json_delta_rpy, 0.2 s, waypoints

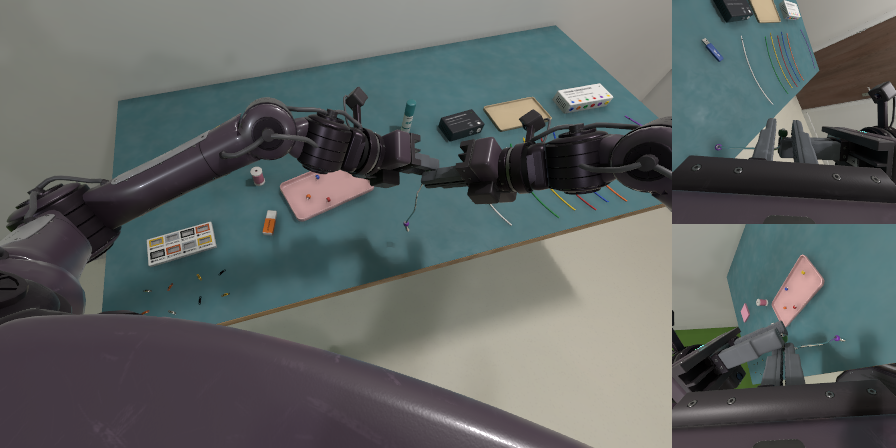R 512 -21 1022, 13 77 -63, 16 -64 -75, 3. L 533 -7 1028, 48 -71 -51, -16 -64 75, 19. Camera 121 21 1475, 49 16 -86, 31 -95 0

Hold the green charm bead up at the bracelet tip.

{"right": {"position": {"x": -0.1, "y": -0.1, "z": 0.1}, "rotation": {"roll": -0.2, "pitch": 0.2, "yaw": -0.1}, "grip": 0.00}, "left": {"position": {"x": 0.1, "y": -0.5, "z": 0.1}, "rotation": {"roll": 0.2, "pitch": -0.1, "yaw": -0.2}, "grip": 0.19}}
